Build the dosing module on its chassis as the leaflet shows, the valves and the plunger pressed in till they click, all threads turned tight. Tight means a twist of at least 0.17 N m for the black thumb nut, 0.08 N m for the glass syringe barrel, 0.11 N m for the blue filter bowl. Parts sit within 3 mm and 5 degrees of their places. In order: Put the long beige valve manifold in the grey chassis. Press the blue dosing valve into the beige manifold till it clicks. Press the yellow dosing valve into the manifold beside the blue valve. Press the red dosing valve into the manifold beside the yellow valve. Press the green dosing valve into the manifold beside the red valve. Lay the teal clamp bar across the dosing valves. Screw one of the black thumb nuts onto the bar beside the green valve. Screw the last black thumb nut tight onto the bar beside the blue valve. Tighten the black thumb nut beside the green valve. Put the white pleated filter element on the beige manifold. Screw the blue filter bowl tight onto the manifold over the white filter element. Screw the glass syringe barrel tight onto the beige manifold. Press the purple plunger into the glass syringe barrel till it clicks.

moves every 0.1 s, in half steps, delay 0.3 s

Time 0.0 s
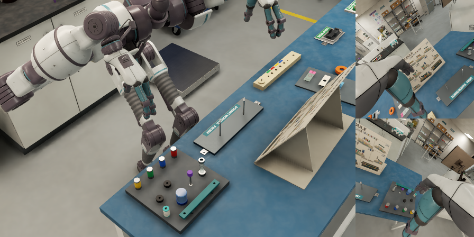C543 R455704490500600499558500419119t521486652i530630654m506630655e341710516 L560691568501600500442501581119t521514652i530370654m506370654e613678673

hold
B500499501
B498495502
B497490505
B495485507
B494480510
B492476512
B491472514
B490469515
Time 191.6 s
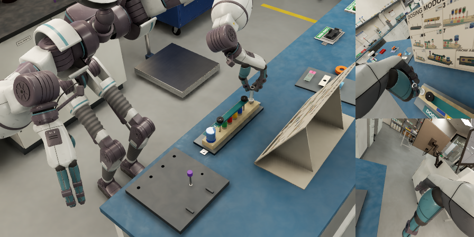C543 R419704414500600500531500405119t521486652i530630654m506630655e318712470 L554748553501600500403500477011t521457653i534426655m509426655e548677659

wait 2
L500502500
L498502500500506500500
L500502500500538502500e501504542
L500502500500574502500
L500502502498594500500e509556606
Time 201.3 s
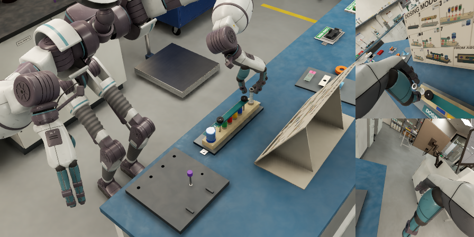C543 R419704414500600500531500405119t521486652i530630654m506630655e318712470 L554750553500600500401500487019t522465652i534427654m509425654e550682662

L500498502498580500500
L500498500498552500500t498491498i498509498
Lt497490497
L498500500498504502500i498509497
Lt496490497
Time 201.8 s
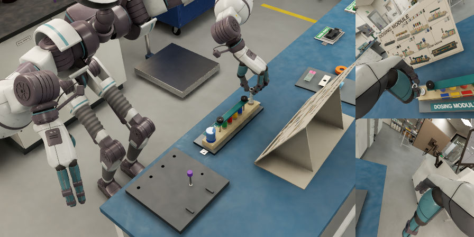C543 R419704414500600500531500405119t521486652i530630654m506630655e318712470 L554750554501600501412501547010t526459652i534429655m509429653e549687680

hold
L498498500500504500500
L498498500500526500500
L500500500500552500500t495490497e495518544
L500498502498566502500
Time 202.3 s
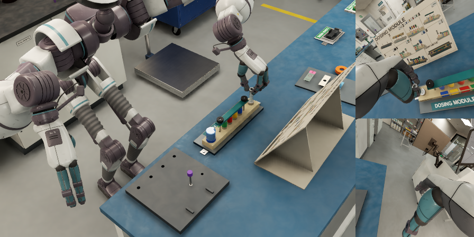C543 R419704414500600500531500405119t521486652i530630654m506630655e318712470 L554750554501600500413500550010t525458652i533429655m509428653e549688681

L500498502498566502500
L500498500498544500500e495514530
Lt494490497
hold
Lt492490496m500503499
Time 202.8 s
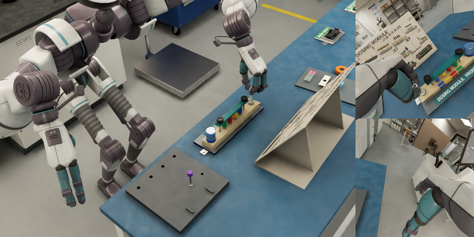C543 R419704414500600500531500405119t521486652i530630654m506630655e318712470 L554750554501600500443500582010t526459652i534428655m509429653e548693691

L498498500500500502500t494492497i499507497m500502499
L498498500500490502500t498497499i500502499m500501499
L498500500500480500500t500501500i500499500m500500499
Lm500499500
L498498498500494500500t500501500i499499500m500499500
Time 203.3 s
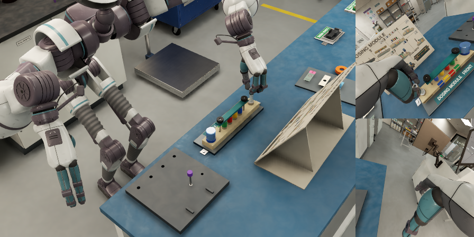C543 R419704414500600500531500405119t521486652i530630654m506630655e318712470 L554750554500600500440500580011t526459652i534428655m508429653e548692691

Lt500501500m500499500
Lt500503500i500497500m500497500
Lt498509501i500491500m501490501
L500500500t497509501i500489500m501487501
Lt497506501i500492500m501489501
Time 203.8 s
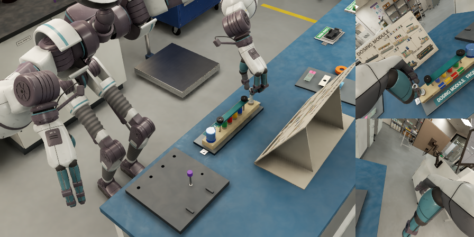C543 R419704414500600500531500405119t521486652i530630654m506630655e318712470 L554750554500600500436500577015t526461652i533426655m508427653e548692690

Lt497502501i500497500m500496501
L500496500t498499500m500501500
L498482500i500501500
L494470494
L487466480e501478480
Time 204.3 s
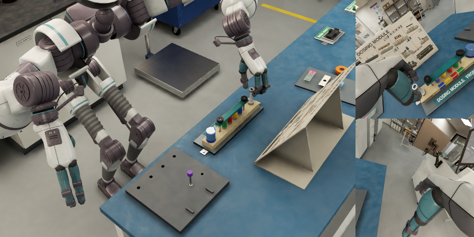C543 R419704414500600500531500405119t521486652i530630654m506630655e318712470 L554749554500600500436500577034t522469653i533416655m509415655e548692690

L475470459e503468458
L460476435500502500500e506466430
L447484416e509470410
L439490406500502500500e507472396
L437492402500502500500e503472392
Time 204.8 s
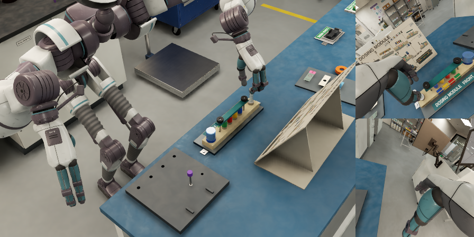C543 R419704414500600500531500405119t521486652i530630654m506630655e318712470 L549742546500600500437500577032t522468653i533416655m509416654e549686682

L435494402e497472390
L437496400500502500500e493478388
L435498400e489484388
L435500400498502500500e483484389
L435502400498504500500e477486389
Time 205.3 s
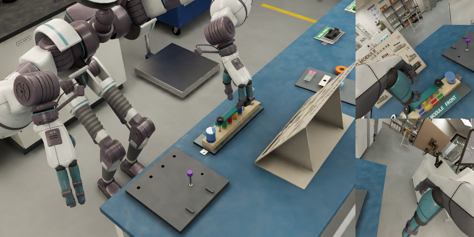C543 R419704414500600500531500405119t521486652i530630654m506630655e318712470 L533740521500600500438500578032t522468653i533416655m509416654e549679654

L437502400e473490391
L437502400e469494393
L437504402e465498395
L435506402500502500500e459498395
L435508402e455502397
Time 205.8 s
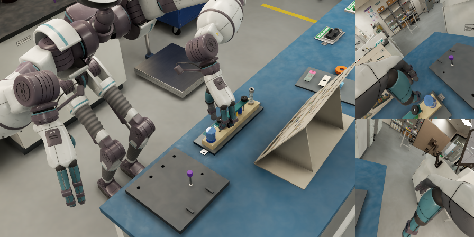C543 R419704414500600500531500405119t521486652i530630654m506630655e318712470 L515740493500600500440500580032t522468653i533416655m509416654e542676625

L435512402498504498500e451510396
L439516404e451512406
L447522414498502500500e453514417
L456524431
L469530453
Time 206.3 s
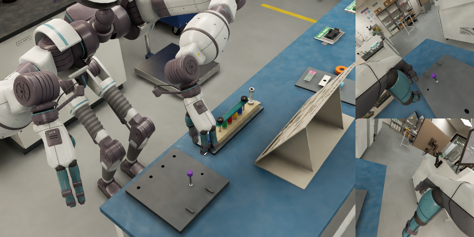C543 R419704414500600500531500405119t521486652i530630654m506630655e318712470 L498743468500600501441500581032t522468653i533416655m509416654e530677598

L483530471
L494524488
L498514496
hold
hold
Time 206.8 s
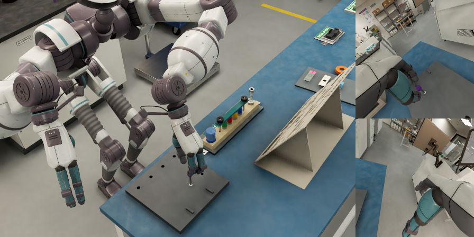C543 R419704414500600500531500405119t521486652i530630654m506630655e318712470 L493750459500600500442500581032t522468653i533416655m509416654e523682586

hold
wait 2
L504512500
L506524500
L504528500
L502522500i500502500m500501500e500504498
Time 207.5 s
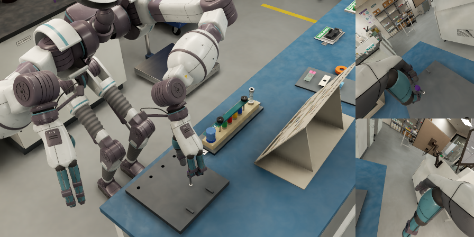C543 R419704414500600500531500405119t521486652i530630654m506630655e318712470 L493750459500600500442500581032t522468653i533416655m509416654e524683586

L500516500t500496500i500505500m500504500
L500510500i500505500m500504500
Lt499496500i500506500m500504500
Lt499496500i500506500m500504500
Li500506500m500504500
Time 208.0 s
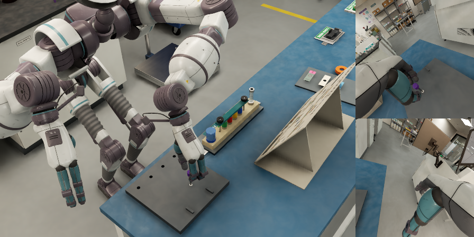C543 R419704414500600500531500405119t521486652i530630654m506630655e318712470 L493756459500600500442500581028t522467653i533419655m509418654e524685586

Lt500496500i500506500m500504500
Lt500496500i500506500m500504500
Lt500496500i500506499m500504500
Lt500501500i500501499m500505500
Lm500505500
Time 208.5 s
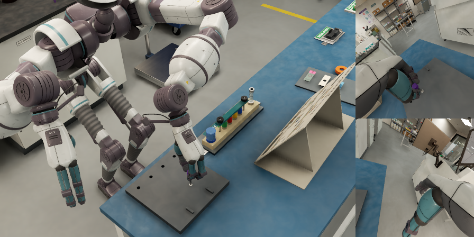C543 R419704414500600500531500405119t521486652i530630654m506630655e318712470 L493756459500600500442500581015t521461653i533428655m509424654e524685586

Lm500505500
Lm500505500
L500498500t501496499m500500499
L500490500t501493499i500501500m500500499
L500478500
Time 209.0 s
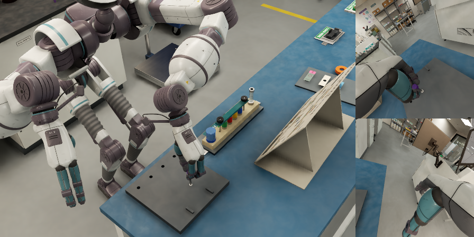C543 R419704414500600500531500405119t521486652i530630654m506630655e318712470 L493756459500600500442500581012t521462653i534430654m509431655e524685586

L500466500t500494499i500502499m500502499
L502458504i499504499
L508444512t500494499i499505499m499503499e501468518
L515430522i499504499e507458532
L525424541t500493499i499505499m499504499
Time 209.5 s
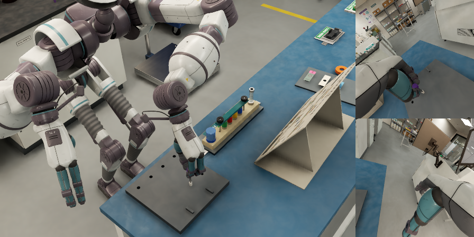C543 R419704414500600500531500405119t521486652i530630654m506630655e318712470 L493751459500600500442500581009t522459653i534429654m509430654e524682587

L536428559t500493498
L548438573e538470577
L554448582t501491498i499506498m500504499e541474589
L557458588t501490497m500504498e541480593
L557468592502502500500i499507497e541488597
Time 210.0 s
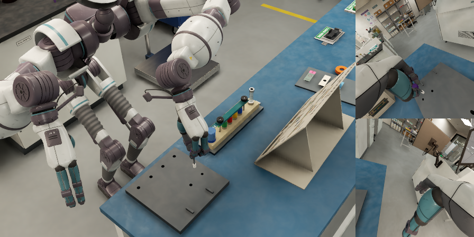C543 R419704414500600500531500405119t521486652i530630654m506630655e318712470 L501732470500600499441501581008t521459653i534430655m508431654e530673600

L559472594e539494599
L559478596t501490497e537500601
L561484596i498506498e533504603
L561486594e529506603
L563490594e525510603
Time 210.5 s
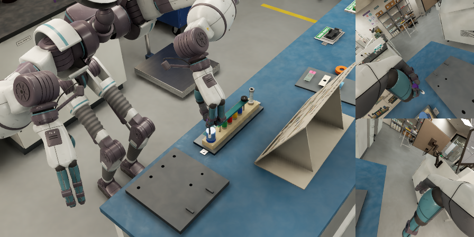C543 R419704414500600500531500405119t521486652i530630654m506630655e318712470 L516724494500600499442501582007t521459653i534431654m509432654e540670625

L561492594e521512605
L561496596e517518605
L561496596t501491498m500503499
L561496596t501490498m500504499e517548599
L561498596t501492498i499506498m500503499e513552594
